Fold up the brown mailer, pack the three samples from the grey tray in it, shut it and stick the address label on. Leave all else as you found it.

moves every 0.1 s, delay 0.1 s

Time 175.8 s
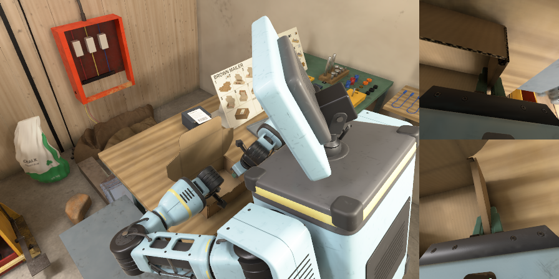C539 R524724462469589533573500568009e595648492 L480717424469589533427500432009e450668345

L500512501
L500516501
L501520501
L501522501
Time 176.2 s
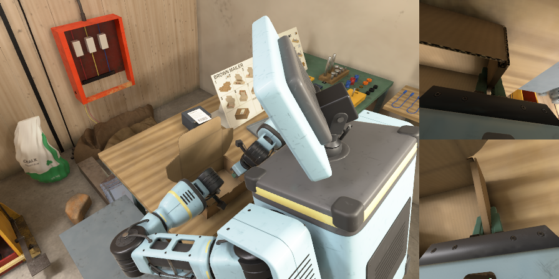C539 R524724462469589533573500568009e595648491 L480719424469589534427500432009e450669345

L501521501
L500519501
L500519501
L500519501
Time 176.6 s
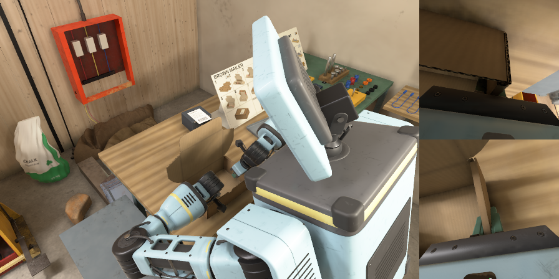C539 R524724462469589533573500568009e595648491 L480723424469589533427500432010e451670344

hold
L500517501
hold
R501510503501500501540 L500516501501500500540
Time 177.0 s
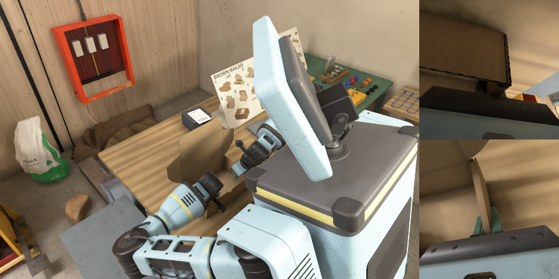C539 R524724462469589533573500568009e595648492 L480723424470590533427500432009e451670344

R501508503501500501540 L500513501501500500540
R501505503502500501540 L499508501501500501540
R500502503502500501540 L498503501501500502540
R500498502501500501540 L498497501501500502529
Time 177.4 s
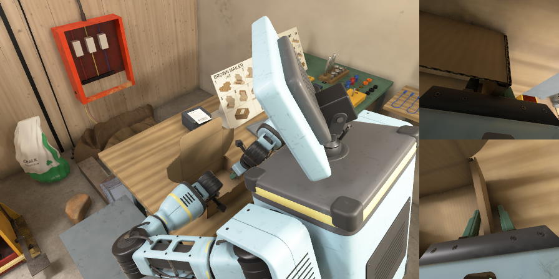C539 R524724462470590533574500568045e595648492 L480723424471590532427501432041e450671344

R500487501499500499540 L499483501499500499500
R500473499496499497533 L500468500495500496500
R501461498493499494500 L500458497492500493500
R504456499491500492500 L499456495491499490500
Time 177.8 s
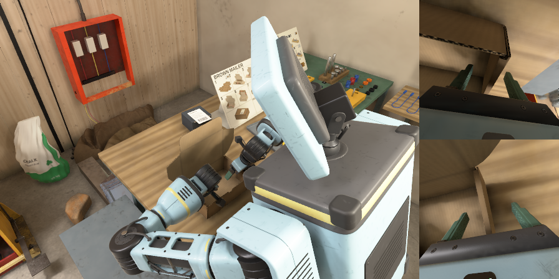C539 R524717462472591531574500568102e596644492 L480716424473592529427500432070e449666346

R515461505491502492500 L494464491494493485500
R528472511491503493500 L490477487499486481500
R540484520493505495500 L485487483503480479500
R547492529495506496500e556494501 L482491481504478477500
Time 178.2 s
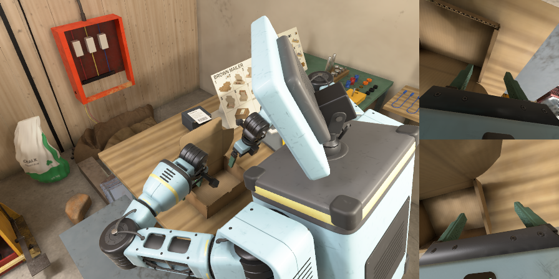C539 R531701464483597519575500566107e604633494 L478700420491597521435510424070e446659342

R544497536495505496500e556497498 L481493481504477477500
R537499541496505497500e550501495 L481493483504477477500
R530502545496505497500e539503493 L481494487505477477500
R525502547497504497500e529502493 L479492493505477477500
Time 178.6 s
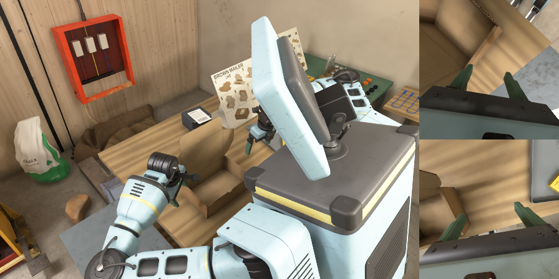C539 R549698479489599513580501560107e628632493 L469696412517594529472533410070e444660322

R522504550497503497500e521502495 L477493501501478476500
R522507552497503498500e516504496 L475495508497480475500
R521504555498504498500 L473492520496481475500
R521503555498504498500 L473491529495481475500
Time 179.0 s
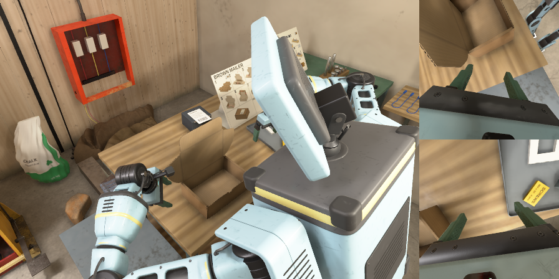C539 R559700501493599508583501555107e639634491 L459692411537583540517537409070e444661314

R521507553497504498500 L473494533493481474500
R520507553498504498500 L472493535494481474500
R520511552498503498500 L471493536494481474500
R520515551498503498500 L473494533494482476500
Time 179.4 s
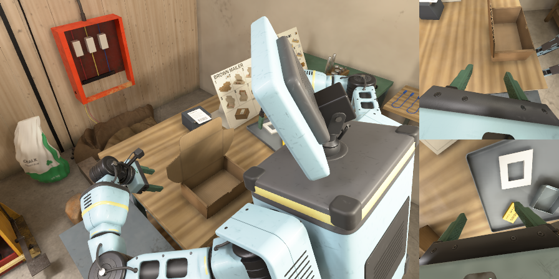C539 R568702525497600504586501550107e640635491 L447688425555568548553515417070e445663328

R519520551498503498500e478505505 L483497521497489486500
R517522547499503498500
R511514528 L499500500500499500500
R503505508
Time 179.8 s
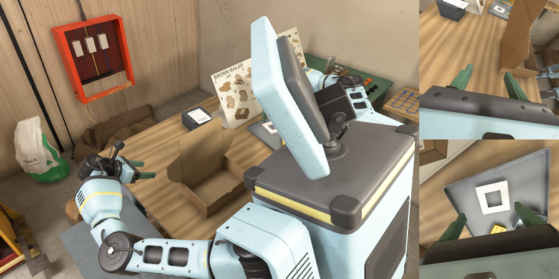C539 R577709547499600501589500546107e630638493 L439686434562557555568497427070e446663339

hold
hold
hold
R500501500
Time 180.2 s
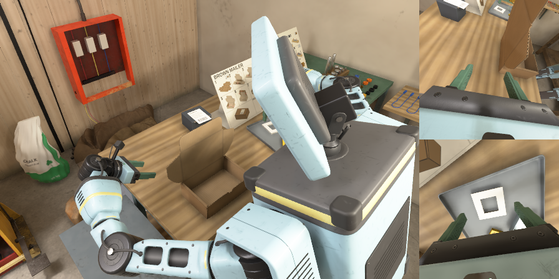C539 R578710549500600501589500546107e629639493 L439686434561557555568497427070e446663339

hold
R501501499
hold
hold
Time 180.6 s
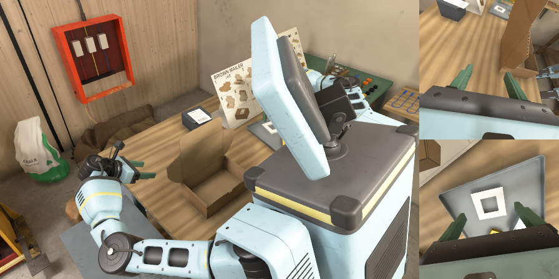C539 R578711549500600501589500546107e629639493 L439686434561557555568497427070e446663339

hold
R502510495
R505519491
R505522493
R502520498
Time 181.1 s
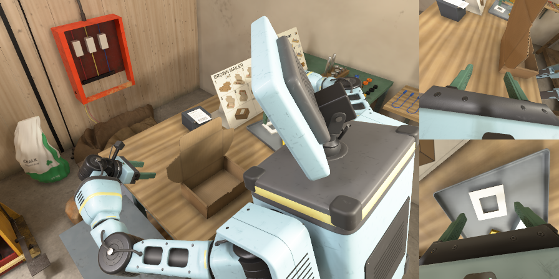C539 R579715547500600501589499546107e631640493 L439686434561557555568497427070e446663339

R499519500
R499517500 L500501500
R500511500
hold
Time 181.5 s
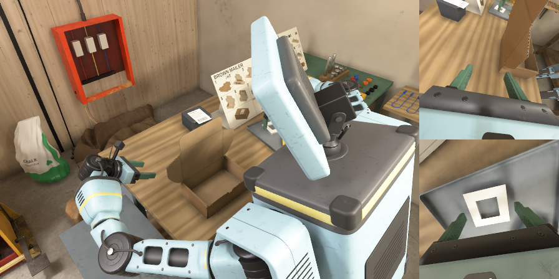C539 R579723547500600501589500546107e630643493 L439686434561557555568497427070e446663339

hold
hold
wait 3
R500499500
hold
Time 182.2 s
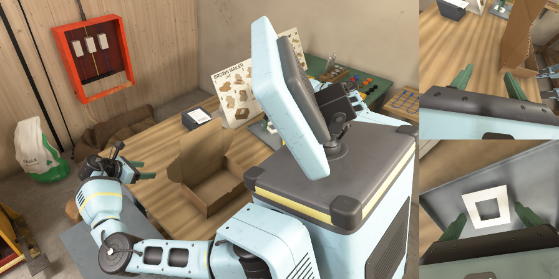C539 R579724547500600501589500546107e629644493 L439686434561557555568497427070e446663339

hold
hold
R501500500499500500464
hold
hold
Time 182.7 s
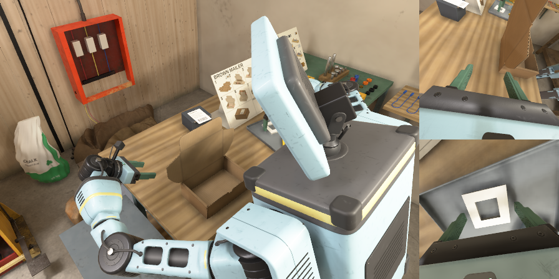C539 R579724547500600501589500546100e629644493 L439686434561557555568497427070e446663339

hold
hold
hold
R500491500
R500474499
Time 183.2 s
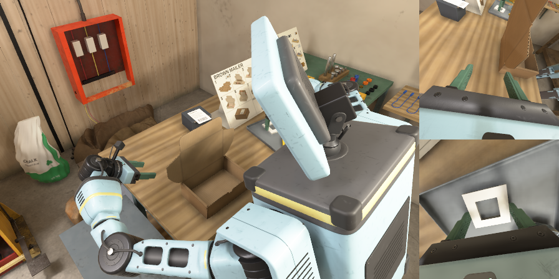C539 R579724547500600500589500546084e629644493 L439686434561557555568497427070e446663339

R498463495
R495463488500499500500
R489469475
R484476461500498500500e515487496
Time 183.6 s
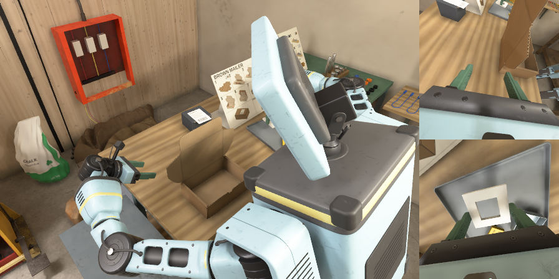C539 R578710544500600501588500547084e634639492 L439686434561557555568497427070e446663339

R480483451500497500500
R479487447499496500500
R479492447499496500500
R478495447499496500500
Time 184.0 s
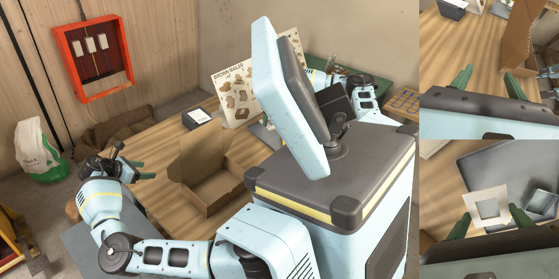C539 R570702524500600502586499550084e640635491 L439686434561557555568497427070e446663339

R477496445499497500500e493496502
R477497445499497500500e489495503
R477497445499496500500e482496505
R477498446499496500500e477496506 Le499498500
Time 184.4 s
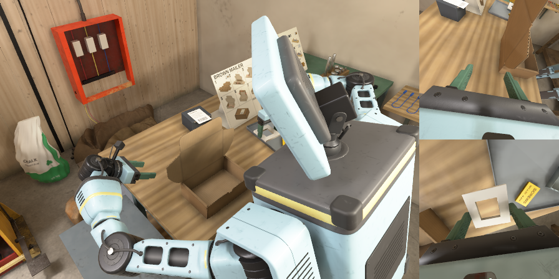C539 R561699501500600502584499555084e637633491 L439686434561557555568497427070e446663339

R475498448499496500500
R470496451500496500500
R468501453499497500500
R463500457499497500500e451497503
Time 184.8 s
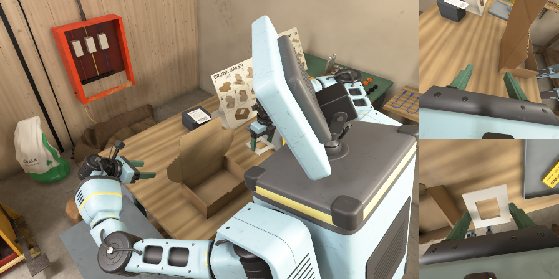C539 R550698478500600501580499560084e624632494 L440686434561557555568497427070e446663339

R460501460499497500500e445496499
R457501462500497500500e443498495
R454501464500498501500e443500490
R453503465500498501500e444502486
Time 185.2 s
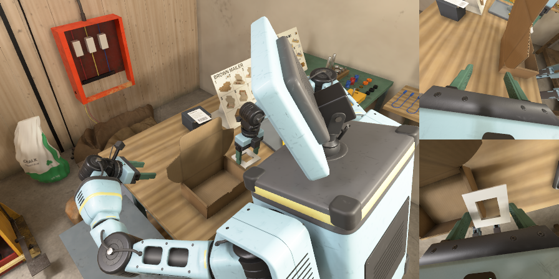C539 R533699460500600501578499563084e601630493 L439686434561557555568497427070e446663339

R452503466500497500500e444503481
R452502467500497500500e447504477
R452502466500497501500e450504474
R453503466500497501500e453505471
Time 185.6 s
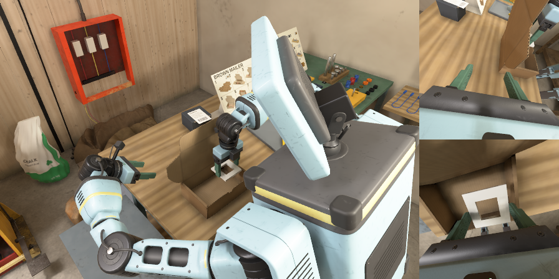C539 R512700444501600501575499566084e576632485 L439686434561557555568497427070e446663339

R464502474e465505476
R483499488500499501500e485501488
R497500499e498500498
hold
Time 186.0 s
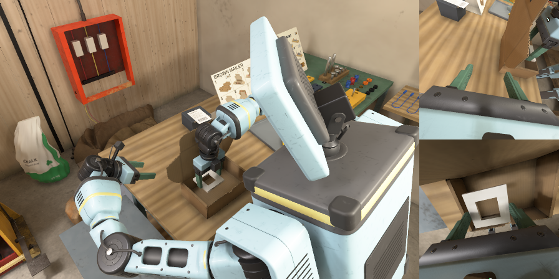C539 R497701433500600501573499568084e561633475 L439686434561557555568497427070e446663339

R501501501
hold
R500503500
R500516501
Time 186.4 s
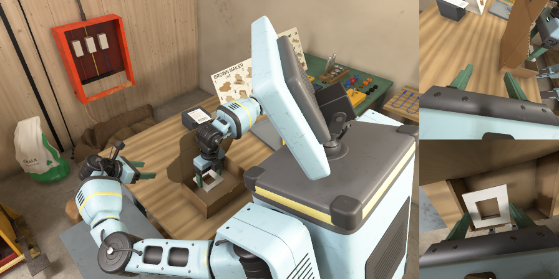C539 R497701434500600501573500568084e561633475 L439686434561557555568497427070e446663339

R499530501499500500500
R499537500
R499536500499500499500
R499528500
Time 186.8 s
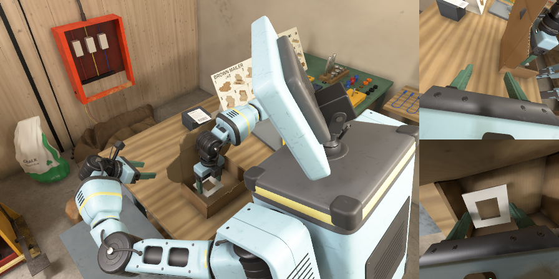C539 R497712434500600500573500568084e560640475 L439686434561557555568497427070e446663339

R500520500
R500517501
R500516500
R500509500
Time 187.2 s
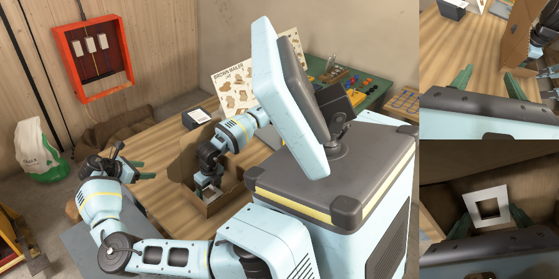C539 R497722434501600500573500568084e559646473 L439686434561557555568497427070e446663339

R500503500
hold
hold
R500500500
hold
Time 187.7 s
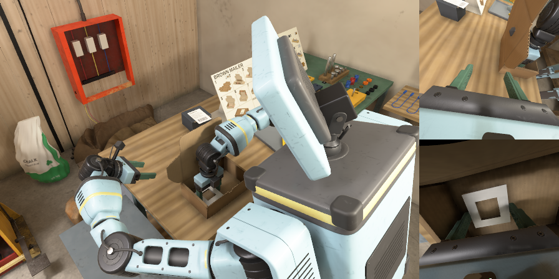C539 R497724434500600500573500568084e559647473 L440686434561557555568497427070e446663339

hold
hold
R500500500500500500514
hold
hold
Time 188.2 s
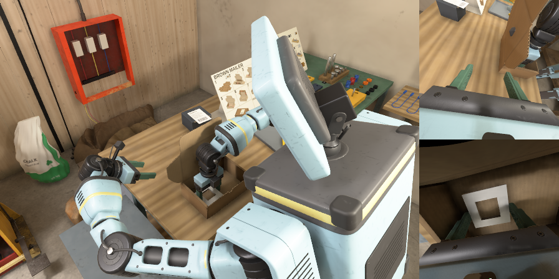C539 R497724434500600500573500568084e559647473 L439686434561557555568497427070e446663339

hold
R500493500
R500476500
R501460501
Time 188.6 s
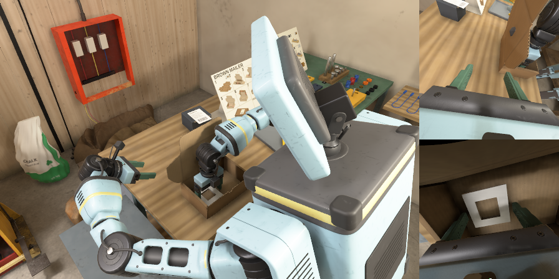C539 R497723434501600500573500568098e559646473 L439686434561557555568497427070e446663339

R502455501
R508460505500503500500
R520471514500508500500
R533482524500514500500
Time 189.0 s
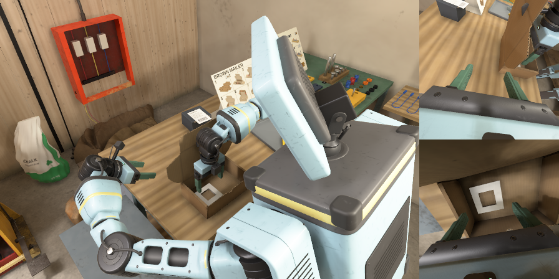C539 R498705435500600500574500567098e562637476 L439686434561557555568497427070e446663339

R543491531500518500500
R548496534500520500500e551493526
R550498535500521499500e555494523
R549497535499521499500e556496518
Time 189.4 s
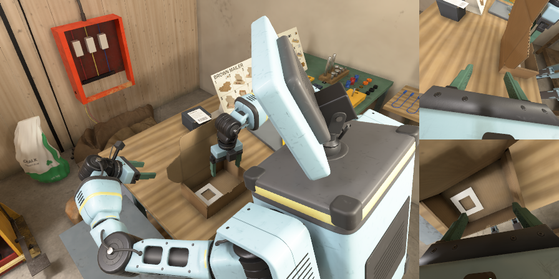C539 R516700447499600500589501546098e581633487 L439686434561557555568497427070e446663339

R549498536499520499500e559498514
R549499536500520499500e561499510
R549499537500521499500e562501505
R547499538500522500500e559502499
